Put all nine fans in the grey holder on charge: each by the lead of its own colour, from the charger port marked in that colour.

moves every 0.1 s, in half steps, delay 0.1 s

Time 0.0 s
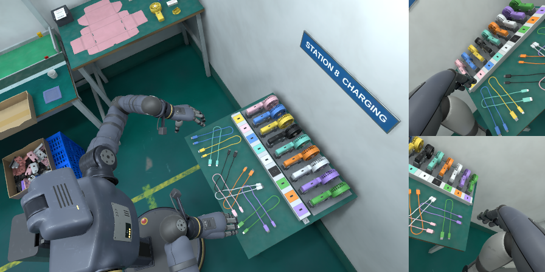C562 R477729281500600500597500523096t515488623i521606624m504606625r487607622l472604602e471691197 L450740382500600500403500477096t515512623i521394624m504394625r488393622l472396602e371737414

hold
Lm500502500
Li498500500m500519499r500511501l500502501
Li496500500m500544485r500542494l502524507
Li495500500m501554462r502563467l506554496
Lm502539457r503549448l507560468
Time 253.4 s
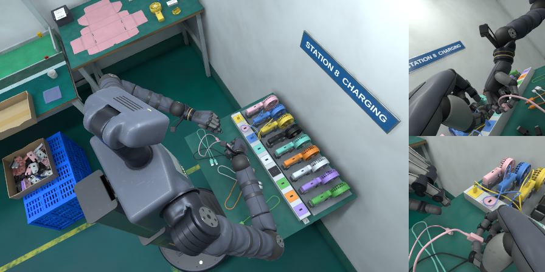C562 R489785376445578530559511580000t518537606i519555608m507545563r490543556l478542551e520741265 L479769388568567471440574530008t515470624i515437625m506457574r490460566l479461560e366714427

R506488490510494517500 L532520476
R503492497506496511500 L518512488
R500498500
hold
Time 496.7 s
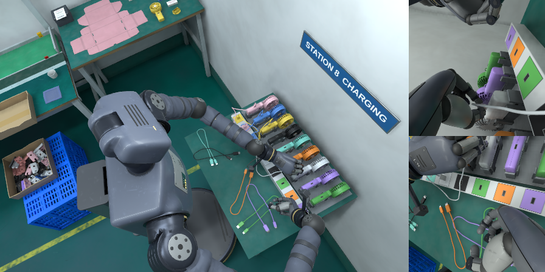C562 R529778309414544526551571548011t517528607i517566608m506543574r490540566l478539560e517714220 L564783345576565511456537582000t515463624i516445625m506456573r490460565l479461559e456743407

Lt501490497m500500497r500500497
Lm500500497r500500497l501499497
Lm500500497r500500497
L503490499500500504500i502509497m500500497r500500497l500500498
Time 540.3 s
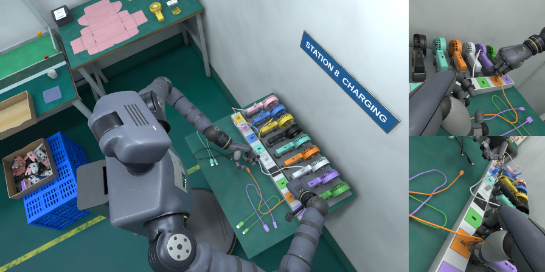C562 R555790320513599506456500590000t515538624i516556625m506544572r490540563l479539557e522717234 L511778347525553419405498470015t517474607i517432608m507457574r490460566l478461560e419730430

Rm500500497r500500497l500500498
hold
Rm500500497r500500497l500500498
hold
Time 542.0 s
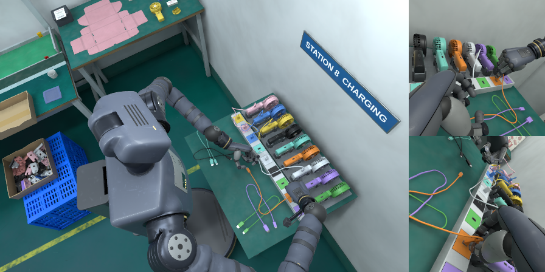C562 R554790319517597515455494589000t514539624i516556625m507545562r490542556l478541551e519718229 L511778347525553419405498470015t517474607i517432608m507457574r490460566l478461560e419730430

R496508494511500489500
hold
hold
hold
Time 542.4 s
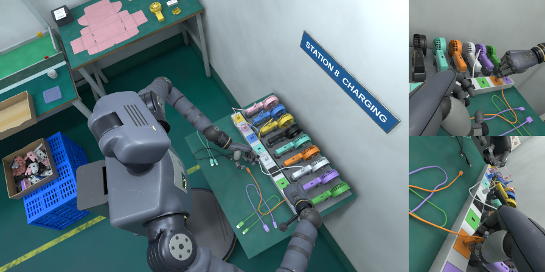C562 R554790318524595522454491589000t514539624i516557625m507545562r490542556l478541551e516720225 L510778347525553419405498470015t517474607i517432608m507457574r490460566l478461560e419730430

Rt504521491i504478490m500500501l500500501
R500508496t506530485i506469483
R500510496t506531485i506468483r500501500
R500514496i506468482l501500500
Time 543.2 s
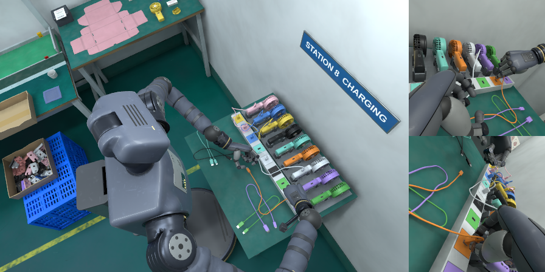C562 R554790318524594522454491589000t514540624i516556625m507545563r490543556l478542551e516720225 L510778347525553419405498470015t517474607i517432608m507457574r490460566l478461560e419730430

R501528492
R501530492t506531484i507468483m500500499
hold
hold
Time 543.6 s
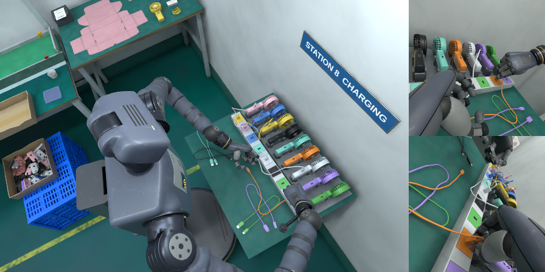C562 R554792318524594523454490588000t514541624i516557625m507545563r490543556l478542551e516721226 L510778347525553419405498470015t517474607i517432608m507457574r490460566l478461560e419730430

R500512494t503516494i503483493 L503508503509500504500t500499499i500502499
R500502494t500499500i500499500m500500501 L501516507518498508500t500496499i501504499m500500499r500500499l500500499
R502502494t501498500i500501500 L499514508522496509500t500499500i500501500m499500500r499500500l501500500e529482514
R502500494t501497500i500501499 L495510507524496510500t500497499i500503499m500500499r500500499l501500499
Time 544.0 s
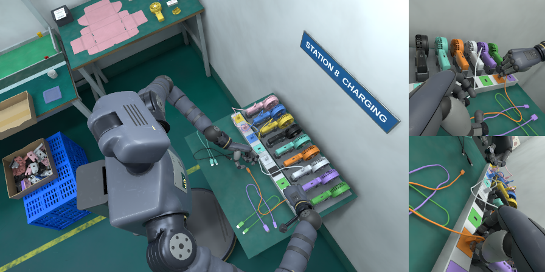C562 R554791317524595522454491588000t513541623i516559626m507545563r490543556l478542551e516721225 L510780348524559423405497469013t517473606i517434607m507457574r490460566l478461559e421729431

R502494496t500496500i500501499 L495508507525496508500t500501500i500501500m500500501r500500501l500500501
R501486498t500493500i500503499m500500502r500499502l500499501 L495508507525496508500t500498499i500503499m500500499r500500499l500500499
R500470500t501493500m500498504r500500504l500499504 L497508507524496510500t500500501i500501500m500500501r500500501l500500501
R496458498t501495501i499502500m500497505r500499504l500499503 L498508506524496510500t500497499i500503499m500500499r500500499l500500499
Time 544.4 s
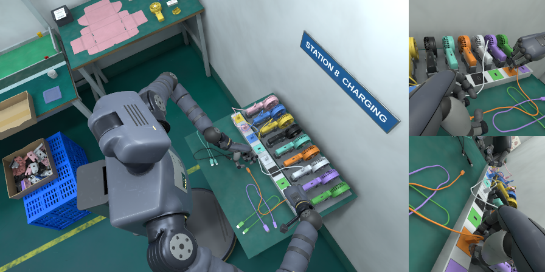C562 R554790317523595522454491589003t513536623i515563626m507545564r490543557l478541552e516720225 L509783350522573435406497465010t517471605i518436607m506457573r490460566l479461559e427726433

R488446497i499500500m500499506l501499505 L496506505524496510500t500500501i500499501m500500501r500500501l500500501
R478436500506498502500i500499500r500497504e503470473 L496506505524496510500
R468436498514494508500m499501504r500498504l500499504 L498506506522496509500
R461444495522488514500t501500500r500499504l500500502 L498506506522496509500
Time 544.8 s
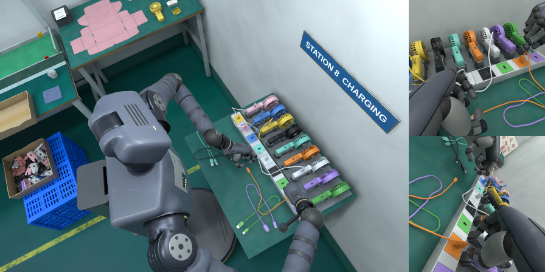C562 R552779317523595523454490588008t514531624i515564625m507543571r490541562l479540557e517715220 L508785352517585450408496461008t517470606i518436608m506457574r490460566l478461560e431728432

R458454496528486516500m500500502 L498508506525496508500e530512486
R458464496528486516500m500500502 L498508504525496508500
R458470496528486516500 L498510504524496510500
R458472496528486516500 L498512506524496510500
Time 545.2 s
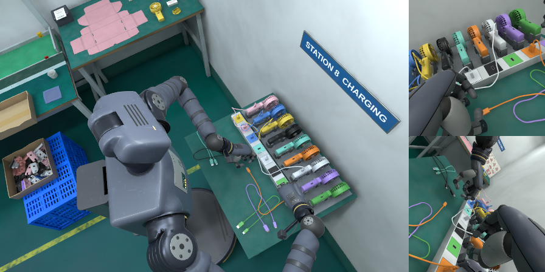C562 R542768316510590542448469580008t515531624i515564625m506543573r490540565l479539559e512716213 L508787354513593467409498458009t517470606i518436608m506457574r490460566l478461560e437730429

R458474496528486516500 L498514506524496510500
R458474496528486516500 L498514504522496509500
R457472495528488516500 L498518504523496507500
R454468496528488516500e480514490 L498524506523496507500
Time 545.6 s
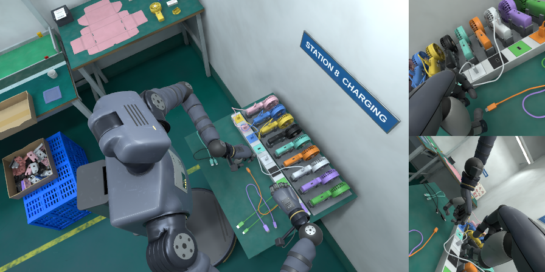C562 R533761316494580560446447565008t515531624i515564625m506543574r490540566l479539559e506720211 L507790356506598484411498455009t517470606i518436608m506457574r490460566l478461560e442735423

R456466497524488515500 L497532503517498507500
R462468497518490510500 L499536502511498505500
R477480499510494506500 L499524502e506502492
hold
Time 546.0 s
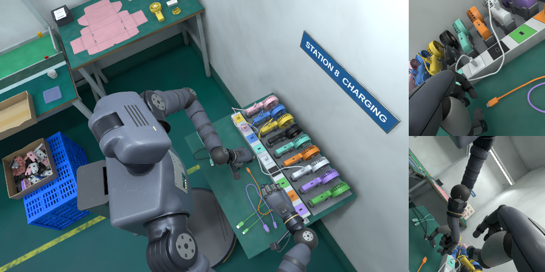C562 R523753315482567572447431550008t515531624i515564625m506543574r490540566l479539559e502723209 L506796357502600497412500453009t517470606i518436608m506457574r490460566l478461560e445739418

R500500500500500500500
R500500500
hold
L501502498
L507518494504498502500
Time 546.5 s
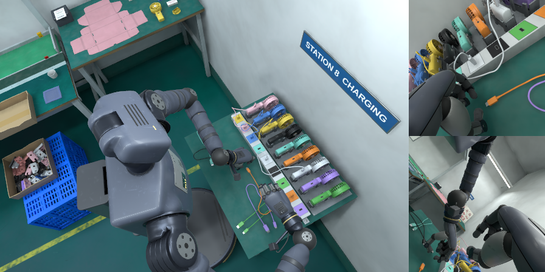C562 R522752315481565573447430548008t515531624i515564625m506543574r490540566l479539559e502723208 L506797357502600498412500453009t517470606i518436608m506457574r490460566l478461560e446738418

L513534490507496505500
L515538491
L512532492504500502500
L506526496
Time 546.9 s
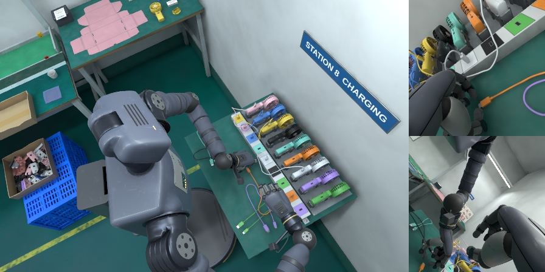C562 R522752315481565573447430548008t515531624i515564625m506543574r490540566l479539559e502723208 L509803356499600501413500451009t517470606i518436608m506457574r490460566l478461560e448741414

L503518499
L500510500
hold
hold
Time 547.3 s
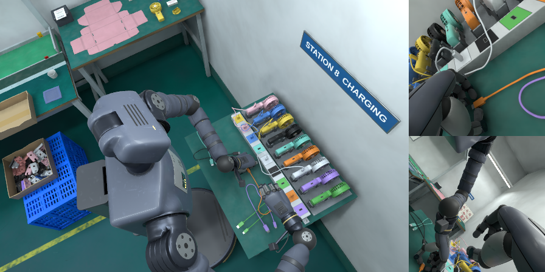C562 R522752315481565573447430548008t515531624i515564625m506543574r490540566l479539559e502723208 L510807356499600502413500451009t517470606i518436607m506457574r490460566l478461560e448742412

Lt500495500i500504501
hold
Li500504501
Li500505500
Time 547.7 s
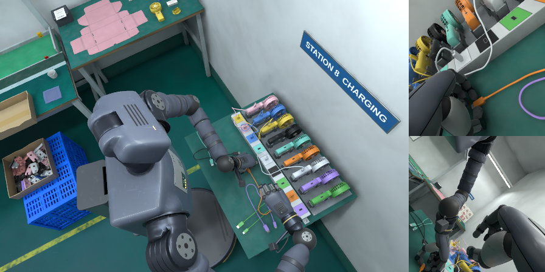C562 R522752315481565573447430548008t515531624i515564625m506543574r490540566l479539559e502723208 L510807356500600502413501451003t517466606i518439607m506457574r490460566l478461560e448742412

Lt500499500
Lt500501500i500500501
Lt500500499i500501499r500500499l501500499
Lt501498498i501503498m500500497r500500497l501500497
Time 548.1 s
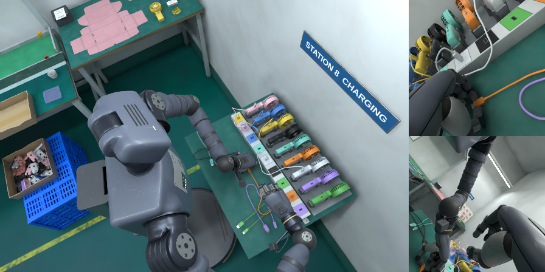C562 R522752315481565573447430548008t515531624i515564625m506543574r490540566l479539559e502723208 L510807356500600502413501451002t517466606i518441607m506457574r490460566l478461560e448742412

Lt501496498i501505498
Lt501496498m500500497r500500497l501500497
Lt500495498i500505499m500500497r500500497l501500497
Lm500500497r500500497
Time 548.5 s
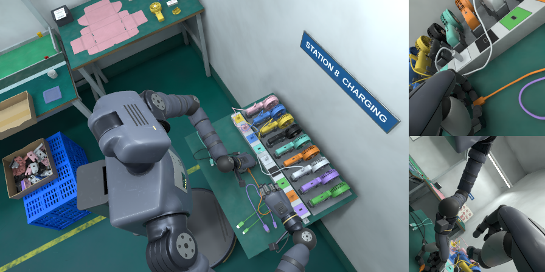C562 R522752315481565573447430548008t515531624i515564625m506543574r490540566l479539559e502723208 L510807356500600502413501451001t518465605i519442607m506457571r490460563l479461556e448742412

Lm500500497r500500497l500500498
Li501506498m500500497r500500497l500500498
Lm500500497l500499498
R498506504 L496494498t501491496i502509496r500499498
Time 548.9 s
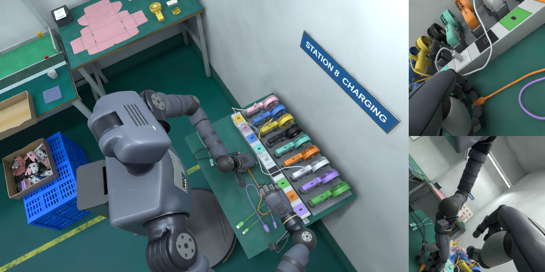C562 R522752315481565573447430548008t515531624i515564625m506543574r490540566l479539559e502723208 L510807356500600502413501451001t517465605i518442607m507457566r490460559l479461553e448742412

R497516512 L497476497t502486493i503513493m500499498l500499499
R495522517 L499458491495498496500i503514492l500499499e504492510
R494526519 L501448483486498486500t502485492m500499498r499499499e495490517
R495530522 L498450478479498478500l500499499e479494519
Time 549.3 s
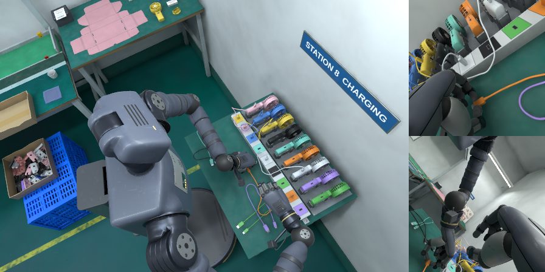C562 R521756318480565573447430548008t515531624i515564625m506543574r490540566l479539559e502725210 L510801354502600499413501451001t518465606i518442608m506456564r490459558l479459552e449742413

R494532524 L496458474473496476500r500499499e471498518
R493532523 L496464474474496474500
R493530521 L498470473474498474500
R495526522 L498476473474498474500i503515491r499499499
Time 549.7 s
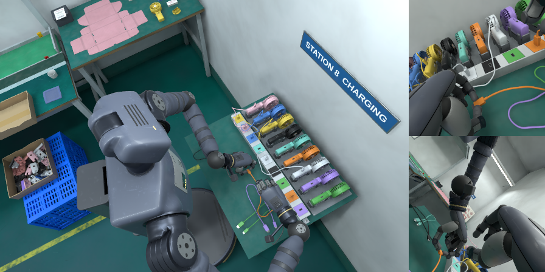C562 R520763323480565573447430548008t515531624i515564625m506543574r490540566l479539559e502729215 L510791347521596481415508448001t518465606i518442608m507455563r490458557l478458551e443741416

R495522522 L498480473472498473500
R494520519 L496480472472496473500
R493518517 L498482473474496474500e472504499
R494516515 L499482471474498474500e478506495
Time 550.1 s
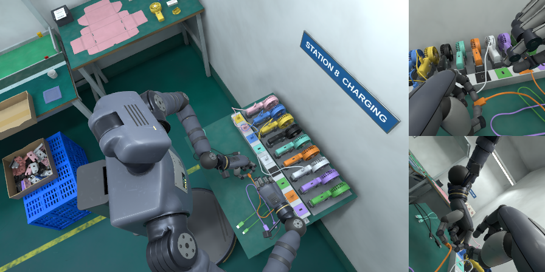C562 R519768328480565573447430548008t515531624i515564625m506543574r490540566l479539559e502732219 L510786341540584463419514444001t518465606i519443608m507455563r490458556l478458551e436742417

R496514514 L499482471476498475500e480510492
R497510512 L498486478482498482500e484510491
Le492504494
L501498498
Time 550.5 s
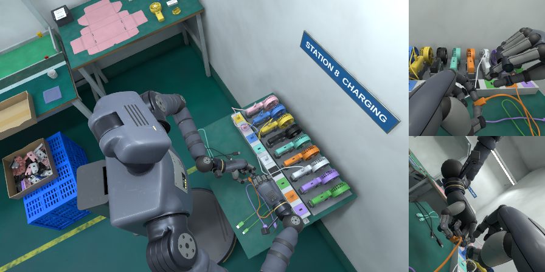C562 R518771330480565573447430548008t515531624i515564625m506543574r490540566l479539559e502734222 L510782335553570452422518440001t518465606i519443608m507455563r490458556l478458551e432744415

hold
hold
hold
R486508496501510503500
R473518493503518503500e466510473
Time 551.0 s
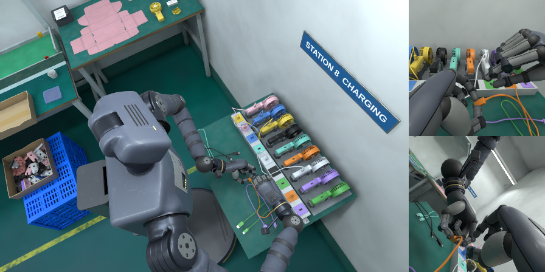C562 R518771330481565574448430549008t515531624i515564625m506543574r490540566l479539559e502734222 L511782335553570452422518440001t518465606i519443608m507455563r490458556l478458551e431744415

R468526498505516504500e465514481
R472528505503512503500
R481526514
R489518515
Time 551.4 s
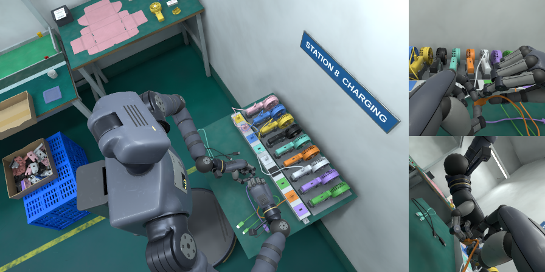C562 R511776330488563576456428553008t515531624i515564625m506543574r490540566l479539559e495737218 L510782335553570452422518440001t518465606i519443608m507455563r490458556l478458551e431744415

R496510509
hold
hold
hold
